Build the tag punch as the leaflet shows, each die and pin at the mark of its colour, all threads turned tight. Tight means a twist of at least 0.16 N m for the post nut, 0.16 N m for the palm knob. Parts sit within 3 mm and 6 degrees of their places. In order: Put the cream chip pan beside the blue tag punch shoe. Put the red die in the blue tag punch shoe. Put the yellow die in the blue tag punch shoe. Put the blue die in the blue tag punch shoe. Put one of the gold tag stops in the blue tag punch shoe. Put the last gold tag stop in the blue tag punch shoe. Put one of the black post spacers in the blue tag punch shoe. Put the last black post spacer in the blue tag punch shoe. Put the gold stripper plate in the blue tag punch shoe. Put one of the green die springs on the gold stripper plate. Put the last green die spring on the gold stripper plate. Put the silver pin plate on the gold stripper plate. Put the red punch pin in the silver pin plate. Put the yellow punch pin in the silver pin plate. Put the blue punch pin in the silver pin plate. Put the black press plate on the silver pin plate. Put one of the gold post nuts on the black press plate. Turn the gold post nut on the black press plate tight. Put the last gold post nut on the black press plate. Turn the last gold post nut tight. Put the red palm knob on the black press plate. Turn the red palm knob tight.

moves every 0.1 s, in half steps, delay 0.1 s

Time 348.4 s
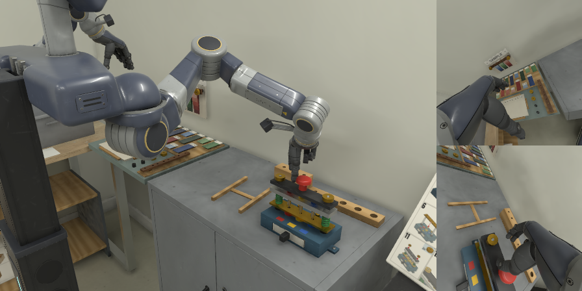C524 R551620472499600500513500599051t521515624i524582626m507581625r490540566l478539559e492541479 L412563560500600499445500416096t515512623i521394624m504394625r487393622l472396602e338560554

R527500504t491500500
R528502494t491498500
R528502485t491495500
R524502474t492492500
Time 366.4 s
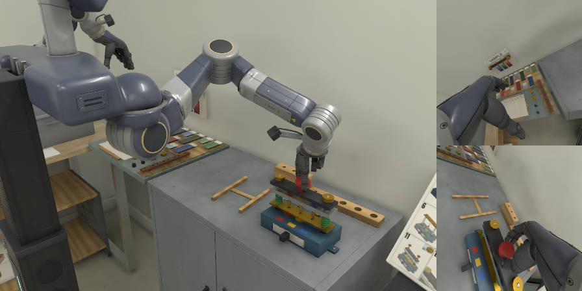C524 R554621460500600500513500599036t515520625i524571625m506572625r490540566l479539559e499543475 L412563560500600499445500416096t515512623i521394624m504394625r487393622l472396602e338560554

Rr500500497
Rt501521495i498487497m499489497r500500497l500500498
Rm500489497l501501498
Rr500500497l501501498
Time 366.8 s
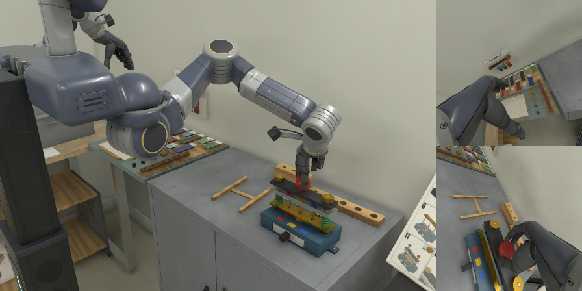C524 R554621460500600500513500599034t515522624i524571625m506571625r490540562l479539556e499543475 L412563560500600499445500416096t515512623i521394624m504394625r487393622l472396602e338560554

Rr500500497l500501498
hold
Rt502522494r500501498l500500498
hold
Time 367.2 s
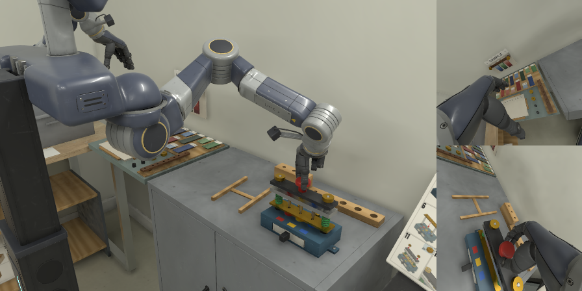C524 R554621460500600500513500599034t515522624i524570625m506571625r491540558l479540553e499543475 L412563560500600499445500416096t515512623i521394624m504394625r487393622l472396602e338560554

R501500497
Rr499501499l500501499
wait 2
R500500496500532500500r500501499l500501499
R500500496500562500500e458486524
R498500496499572498500e444502536
